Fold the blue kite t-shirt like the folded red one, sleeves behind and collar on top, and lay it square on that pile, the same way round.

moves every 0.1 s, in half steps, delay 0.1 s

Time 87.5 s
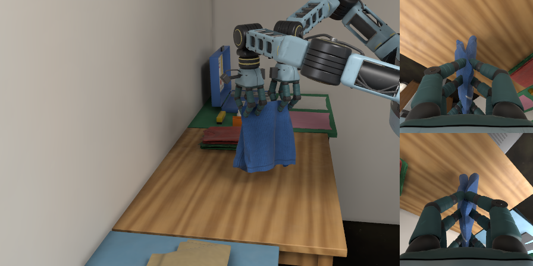C518 R562588585497600499551500414000t519491628i519505627m481509629r481490629e616516640 L537588570503600502449500586000t518510629i519494628m481491629r481509629e573539502

R488490536500450500500 L518490495500450500500
R486492536500450500500 L518490496500450500500
R484492535500450500500t500523486 L519492497501450498500
R482492535500450500500 L521492497501452498500
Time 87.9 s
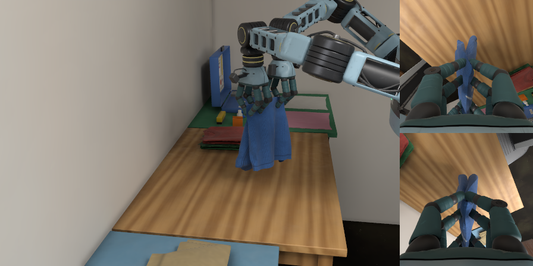C518 R560587591498600498573500431000t519491628i519504627m481509629r481490629e616519645 L539587570502600503427500568000t518510629i519494628m481491629r481509629e573537500

R483490533502452501500 L523490500498452499500
R481490530502454501500 L523490500498452499500
R483492526500454500500 L524490502500454500500
R481492524500454500500 L524492502500454500500
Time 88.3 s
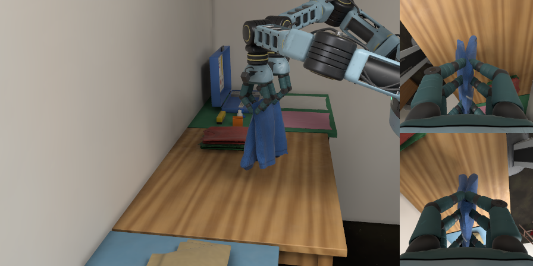C518 R557585597498600497588500453000t519491628i519504627m481509629r481490629e616522647 L543585570501600503412500547000t518510629i519494628m481491629r481509629e574535499

R482492522500456500500i500470476 L524492504500456500500
R482492520500458500500 L523492506500458500500
R483492518500462500500 L521492506501462498500
R483492516499464502500r500538472 L521492506501464498500
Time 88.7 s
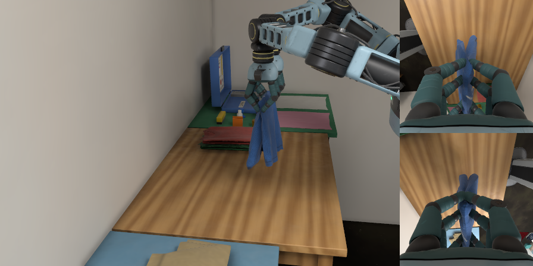C518 R553584600500600497597500476000t519493627i519502626m481509629r481490629e614525648 L546584571501600503403500524000t518510629i519494628m481491629r481509629e575534498

R486492515501466502500i500472478 L519492507500466500500
R487494511501468502500 L519494507500468500500
R489494510500472500500 L517494507500472500500
R490496508500476500500 L515496506500476500500
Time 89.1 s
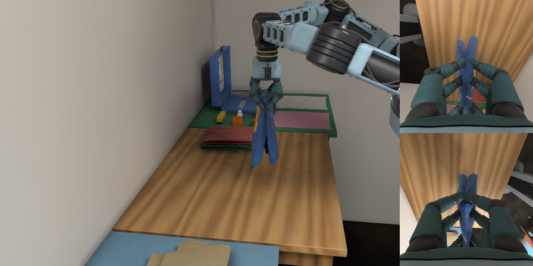C518 R551583602500600497600500494000t519493627i519502626m481509629r481490629e613526649 L549583573500600503400500506000t518510629i519494628m481491629r481509629e575532499

R492496506500480500500 L513496506500480500500
R493496504499482502500 L512496503500484500500
L508496502500488500500
R498496501500492500500 L506496502500492500500
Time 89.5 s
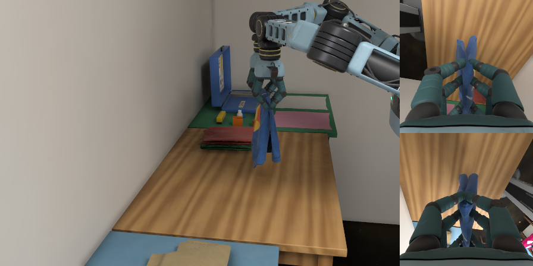C518 R549583603500600496600500504000t519493627i519502626m481509629r481490629e613527649 L550583573500600503400500496000t517510629i519494628m481491629r481509629e576531499

L504498501500494500500
hold
hold
hold
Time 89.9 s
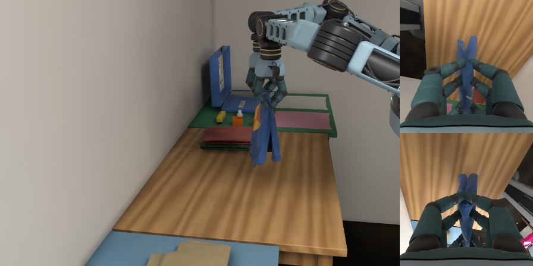C518 R549583604500600496600500506000t519493627i519502626m481509629r481490629e612527648 L550583574500600503400500494000t517510629i519494628m481491629r481509629e576531500

hold
hold
hold
hold
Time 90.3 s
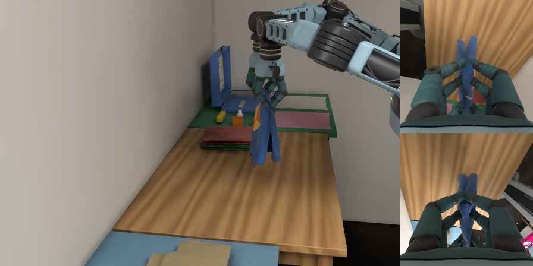C518 R549583604500600496600500506000t519493627i519502626m481509629r481490629e612527648 L550583574500600503400500494000t517510629i519494628m481491629r481509629e576531500

hold
hold
R502500499500498500500
hold
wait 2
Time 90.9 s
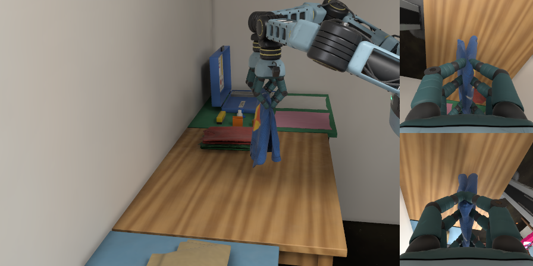C518 R549583604500600496600500506000t519493627i519502626m481509629r481490629e612528648 L550583574500600503400500494000t517510629i519494628m481491629r481509629e576531500

hold
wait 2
B502497499
B506490495
B512479490
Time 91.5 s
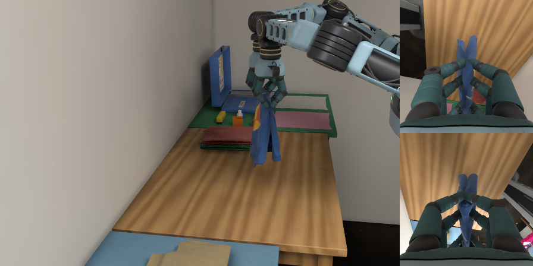C518 R548582605500600497600500506000t519493627i519502626m481509629r481490629e612528650 L550582575500600503400500494000t517510629i519494628m481491629r481509629e575531502

L500500506 B519468485
R501502513 B525459481
B528452477
B530448475
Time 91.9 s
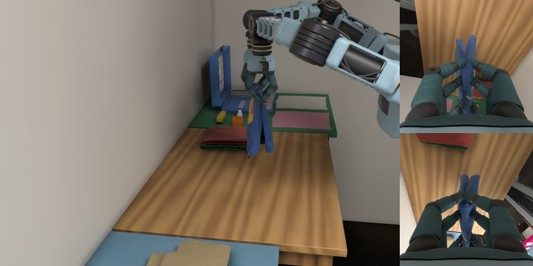C518 R545583632500600496600500500000t519493627i519502626m481509629r481490629e611528672 L545583601500600503400500500000t517510629i519494628m481491629r481509629e566531526

B531446475
B530447475
B528451477
B525457479
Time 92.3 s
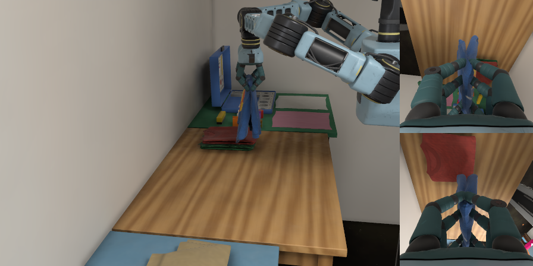C518 R543583666500600496600500493000t519493627i519502626m481509629r481490629e613527701 L541583636500600503400500507000t518510629i519494628m481491629r481509629e556531559

B521465483
B515474488
R503496490502500501500 B509485493
hold
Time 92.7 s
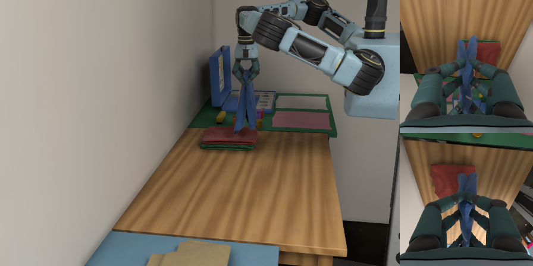C518 R544583684500600496599500489000t519493627i519502626m481509629r481490629e614527716 L540583655500600502401500511000t518510629i519494628m481491629r481509629e552531576

hold
hold
hold
hold
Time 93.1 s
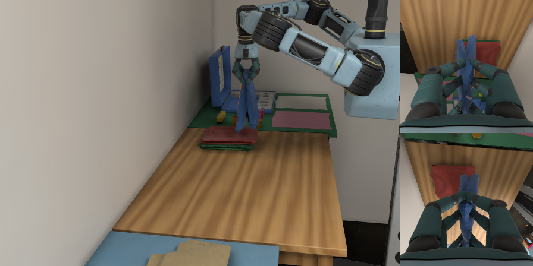C518 R544582683499600497599500489000t519493627i519502626m481509629r481490629e614527716 L540582653500600503401500511000t518510629i519494628m481491629r481509629e552531576

hold
hold
hold
hold
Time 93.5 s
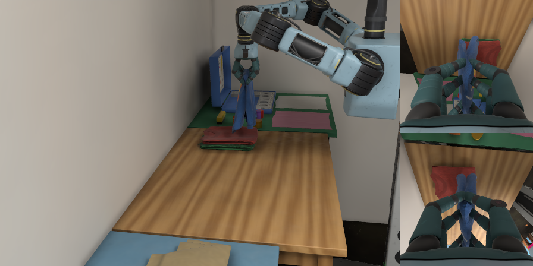C518 R544583684499600497599500488000t519493627i519502626m481509629r481490629e614527716 L540583654500600503401500511000t518510629i519494628m481491629r481509629e552531576

hold
hold
hold
hold
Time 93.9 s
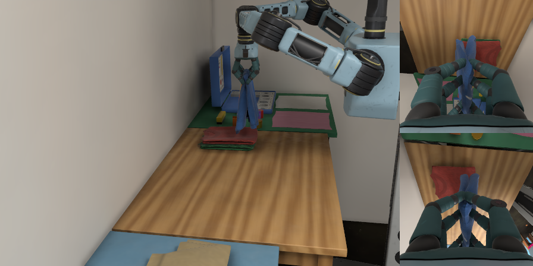C518 R544583684499600497599500488000t519493627i519502626m481509629r481490629e614527716 L540583654500600503401500511000t518510629i519494628m481491629r481509629e552531576

hold
hold
hold
hold
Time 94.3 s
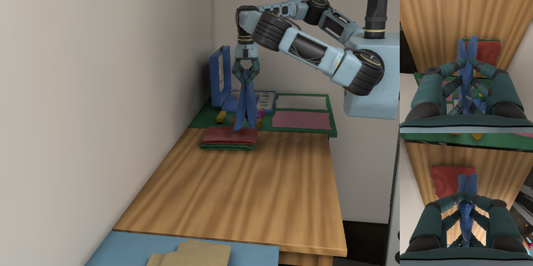C518 R544583684499600497599500488000t519493627i519502626m481509629r481490629e614527716 L540583654500600503401500511000t518510629i519494628m481491629r481509629e552531576

hold
hold
hold
hold
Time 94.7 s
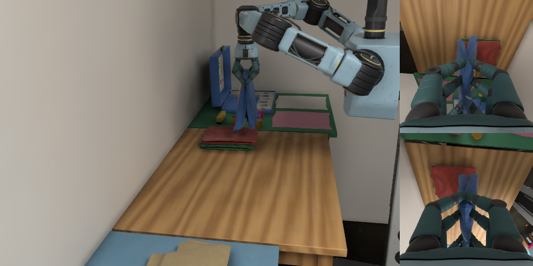C518 R544583684499600497599500488000t519493627i519502626m481509629r481490629e614527716 L540583654500600503401500511000t518510629i519494628m481491629r481509629e552531576

hold
R498498499 L498500499
R494498500499500502500 L494500500499500502500
R487498503501500504500 L487498501501500504500
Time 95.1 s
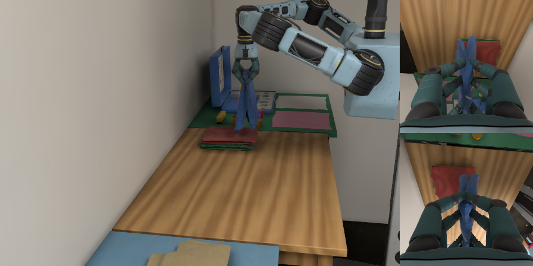C518 R543583684499600497599500488000t519493627i519502626m481509629r481490629e614528716 L540583654500600503401500511000t518510629i519494628m481491629r481509629e552531577

R481498503500500506500 L481498503500500506500
R474498505502500509500 L474498505502500509500
R467498508501500511500 L467498508501500511500
R460500510503500513500 L460498510503500513500
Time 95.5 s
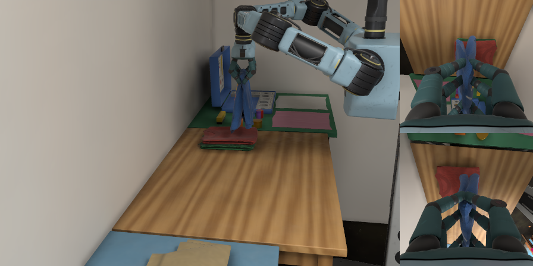C518 R539582685495600497599504488000t519493627i519502626m481509629r481490629e613528715 L535582655496600503401496512000t518510629i519494628m481491629r481509629e552531578

R454500510502500515500 L454498510502500515500
R451500512502500515500 L449500511502500515500
R447498513502498517500 L447500513504500518500
R445498512503498519500 L445500512504500518500
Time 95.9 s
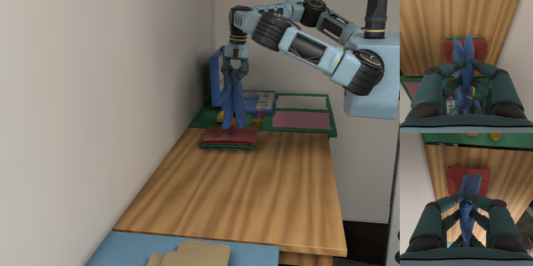C518 R530583687488599498599512489000t519493627i519502626m481509629r481490629e610529713 L527583657488599504401488512000t518510629i519494628m481491629r481509629e553532580

R445500512503500519500 L445502512503500519500
R445502512503500521500 L445502512503500521500
R445502512503500521500 L445502512504500522500
R447504513504500522500r500538471 L447504513504498524500
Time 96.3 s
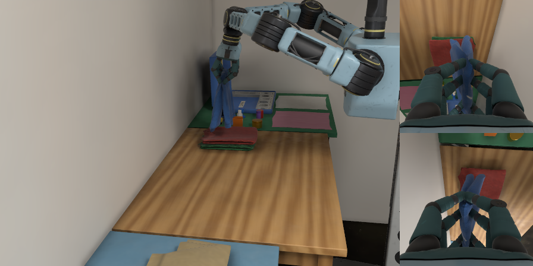C518 R521583689477597499597523489000t519493627i519502626m481508629r481490630e607531712 L517583659478597506403477511000t518510629i519494628m481491629r481509629e553533583

R449504513504500524500i500471477 L449504511504500524500
R451504512504500524500 L452504510504500524500
R454504510502500523500 L454506508504500522500
R459506507503500521500 L459506507504500522500
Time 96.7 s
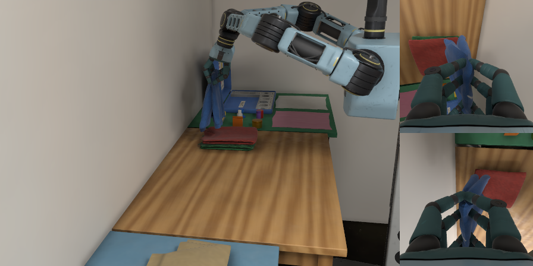C518 R512584691465594501593535489000t519493627i519502626m481508629r481490630e605533711 L509584661466594507407465511000t518510629i519494628m481492628r481509629e553533585

R461508506503500521500 L461508508504500522500
R465508507504500522500 L465508507503500521500
R469508506504500522500 L469508506503500521500
R474508505503500521500 L474508505503500521500
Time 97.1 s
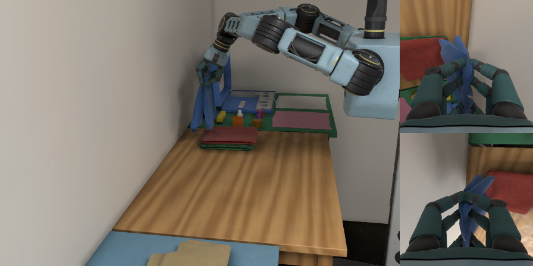C518 R505585692454589502588545490000t519493627i519502626m481508629r481489630e605535711 L502585663455589508411455510000t518510629i519494628m481492628r481509629e554534586

R478508504503500519500 L477508502503500519500
R481508503502500517500 L481508501504500518500
R483508502502500517500e499502502 L484508500504500518500
R487508501502500515500r500539470 L487508501502500515500
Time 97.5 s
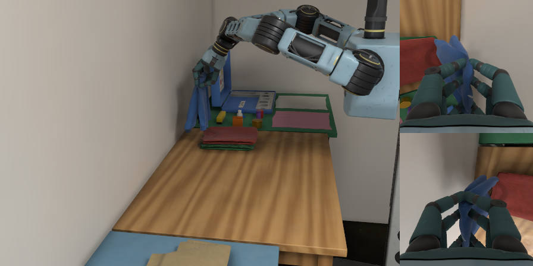C518 R501587693446584503583554490000t519493627i519502626m481508629r481489630e605536712 L498587663446584510417446510000t518510629i519494628m481492628r481509629e553534586

R490506499502498515500 L490508499503500513500
R494506498 L492506500501500511500
R496504499501500511500 L494506498502500509500
R498504499 L496504499502500507500
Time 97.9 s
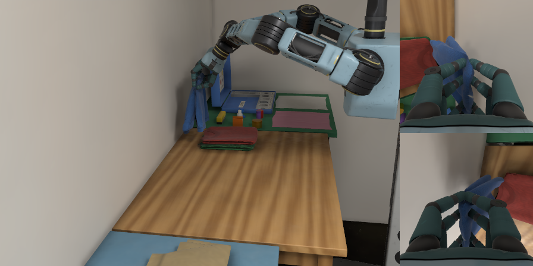C518 R499588693440580503580560491000t519493627i519502626m481508628r481489630e606536713 L496588664441580510420440509000t518510629i519494627m481492628r481509629e553535586

R498502499
L501500498501500504500
hold
hold
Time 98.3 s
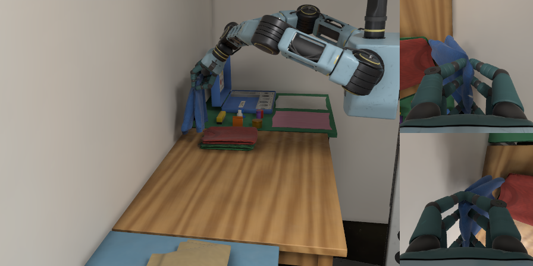C518 R499589694439579504579561491000t519493627i519502626m481507628r481489630e606536713 L495589664439579511422438509000t518510629i519494627m481492628r481509629e553534585

hold
hold
hold
R503498497
R503496497
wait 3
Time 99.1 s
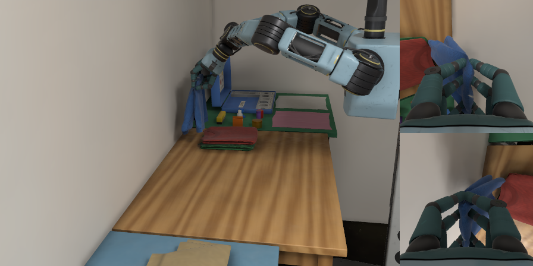C518 R499588693439579504579561491000t519493627i519502626m481507628r481489630e606536713 L495589664439579511422438509000t518510629i519494627m481492628r481510629e553534585

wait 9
R502506501501500504500 L501504498
R500512500500498506500 L498510499499498504500
R500520500500498506500 L498518499
R500526500500498506500 L498524499500500506500
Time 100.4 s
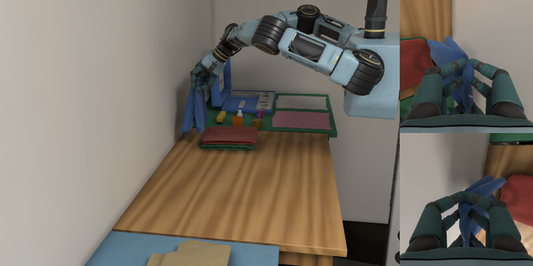C518 R498590694437578503577563491000t519493627i519502626m481507628r481489630e606536714 L495590664438578510423437509000t518510629i519494627m481492628r481510629e553535586

R500528500500500506500 L500528500500500506500
R501528498500500506500 L501530498502500507500
R505526497500500506500 L505526497
R511522497 L509522496501500504500
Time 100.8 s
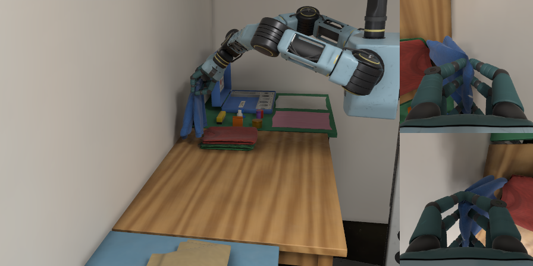C518 R498595694434575503575566492000t519493627i519502626m481507628r481489630e606538715 L495595664436576511425435508000t518510629i519494627m481492628r481510629e553537586

R516520496501500504500 L516518496501500504500
R518518496 L518516495
R522516496501500502500 L522516494
R528514495501500502500 L527514493499500502500e504494501
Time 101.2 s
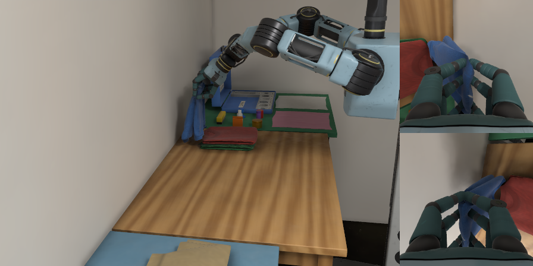C518 R500598694433574504574567492000t519493627i519502626m481507628r481489630e608538716 L497598664434575511426433508000t518510629i519494627m481492628r481510629e553537586

R533514494 L531514494499500502500
R535512495 L535514495
R535514493499500502500e516506519 L535514493501500502500
R535516495e517512521 L535514493
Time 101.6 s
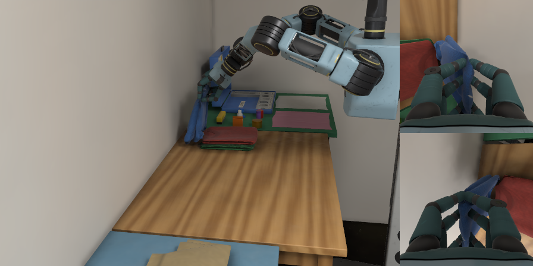C518 R505600693432573504573568492000t519493627i519502626m481507628r481489630e611537719 L502600663433574511427433508000t518510629i519494627m481492628r481510629e553535586

R535518493501500502500 L533518492499500502500
R533520494 L533520494499500502500
R533520492 L533522494
R533522494499500502500 L533522494
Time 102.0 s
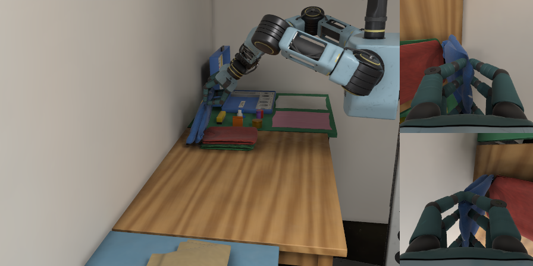C518 R511604693431572505572569492000t519493627i519502626m481507628r481489630e614538722 L507604663433573511427432508000t518510629i519494627m481492628r481510629e553535586

R533522492 L533522494499500502500
R533522494499500502500 L533522494
R528520495 L529520493
R524516496 L524516494
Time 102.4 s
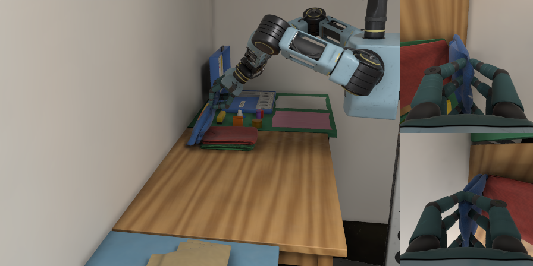C518 R516607692431572504571570492000t519493627i519502626m481507628r481489630e616540725 L512607662432573511428431508000t518510629i519494627m481492628r481510629e554535586

R516510496 L516510496
hold
hold
hold
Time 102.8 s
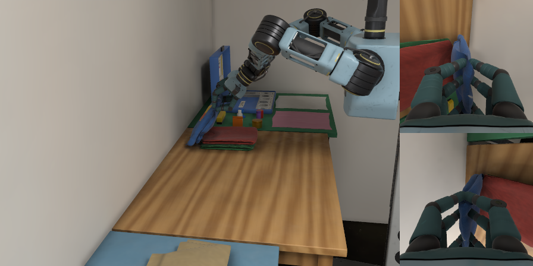C518 R517609692431572504571570492000t519493627i519502626m481507628r481489630e617540725 L514609662432573511428431509000t518510629i519494627m481492628r481510629e554535587

L501500496501500502500
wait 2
L501498498
L502498499
R507502498 L507502498
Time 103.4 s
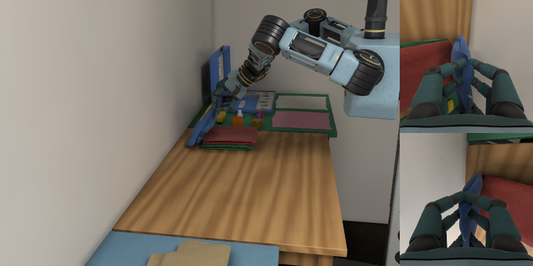C518 R517609692431572504571570492000t519493627i519502626m481507628r481489630e617540725 L514609662431572511429431508000t518510629i519494627m481492628r481510629e554535587

R511508497502498501500 L513508497
R520516495 L519514497
R524520494501500502500 L524518496501500502500
R529524493 L528522495
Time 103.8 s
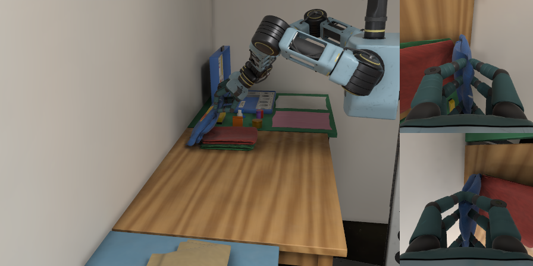C518 R520611692430572504571570492000t519493627i519502626m481507628r481489630e618542726 L516611662431572511429430508000t518510629i519494627m481492628r481510629e554536587

R531524494 L529524493
R531524494e512526516 L531524494499500502500
R531524494501500502500e516532519 L531526494
R531526494 L531526494499500502500
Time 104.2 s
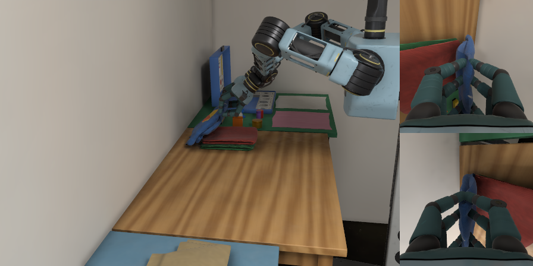C518 R524615691430571505570571492000t519493627i519502626m481507628r481489630e620545729 L521615661430571512430429508000t518510629i519494627m481492628r481510629e554537589

R530528496 L531528494501500502500
R531528494499498504500 L531528494501498504500
R531528494 L531530494e507510521
R533528494501500504500 L533530494
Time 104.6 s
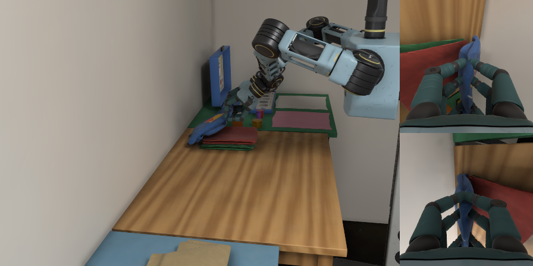C518 R529620690428570504569572493000t519493627i519502626m481507628r481489630e623550732 L526620661429570511431428507000t518510629i519494627m481492628r481509629e555538592

R533530494 L533530494501500502500
R533530494501500502500 L533530492501500504500
R531530492501500502500 L531530492
R531526492e516532510 L531526494
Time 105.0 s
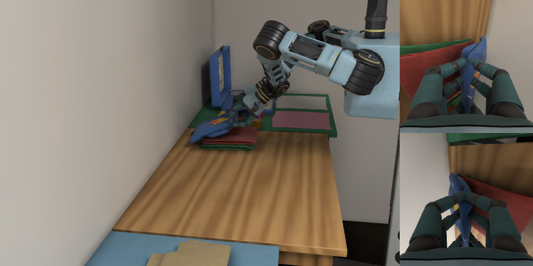C518 R534625690427568505568573493000t519493627i519502626m481507628r481489630e625554733 L531625660428568511432427507000t518510629i519494627m481492628r481510629e556540595

R529524493501500502500e518536511 L529522493499500502500
R528522495e520530512 L529522493499500502500
R528522495499500504500e518526509 L529522493
R528520495e513516506 L528522495501500502500
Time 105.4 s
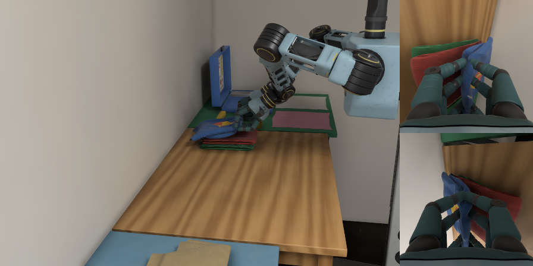C518 R539629689426567505567574493000t519493627i519502626m481507628r481489630e628559735 L535629660427568511433426507000t518510629i519494627m481492628r481510629e556542597

R526520495e511516505 L526520495e499524510
R524516494 L524518494e495530505
R520514495 L520514495e494526500
R518510495502498501500 L516510494e496520501
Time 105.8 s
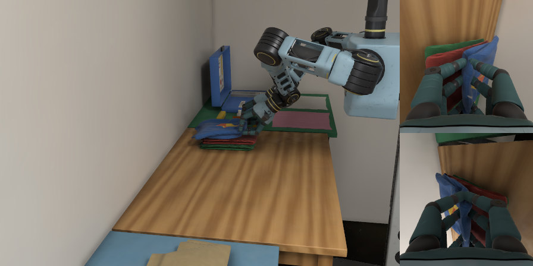C518 R542632689426567505566574492000t519493627i519502626m481507628r481489630e630561736 L539632659427567512433426507000t518510629i519494627m481492628r481510629e556546599

R516508494 L516508496e499514504
R513506497
hold
hold
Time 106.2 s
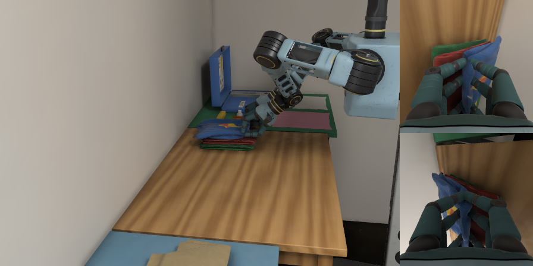C518 R544633689426567505566574493000t519493627i519502626m481507628r481489630e631562736 L541633659427567512433426507000t518510629i519494627m481492628r481510629e556548599

hold
R501498496
hold
R503498497500502500500 L505500497
R507500496499502498500 L509502496500502500500
R511502497499502496500 L514504495499502498500
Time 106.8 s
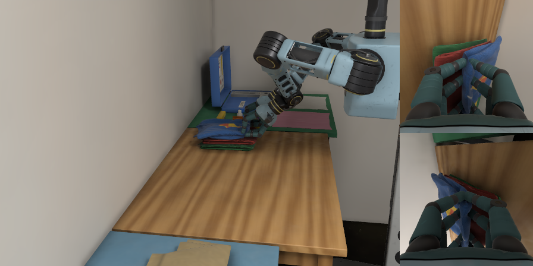C518 R545633689426567505567574493000t519493627i519502626m481507628r481489630e631562736 L541633659427567512433426507000t518510629i519494627m481492628r481510629e556548599

R514502495500500494500 L516504496499502496500
R514502495500500494500 L516502496500500494500
R514502495500500494500 L516502496500500494500
R514502495500500494500 L514502495500500494500
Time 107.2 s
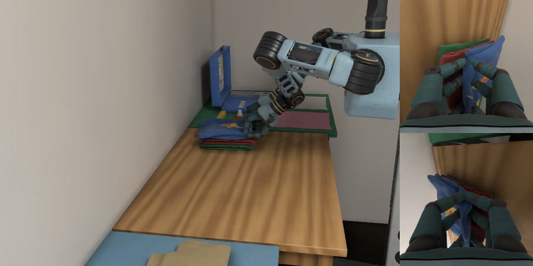C518 R547634688428569505569572492000t519493627i519502626m481507628r481489630e632561736 L544634659429569512431428508000t518510629i519494627m481492628r481510629e556548599

R514502495500500494500 L514502495500500494500
R514502495499500496500e506504502 L514502495
R511500497499500496500e508508502 L512500495499500496500
R511500497499500496500e512514503 L509500496
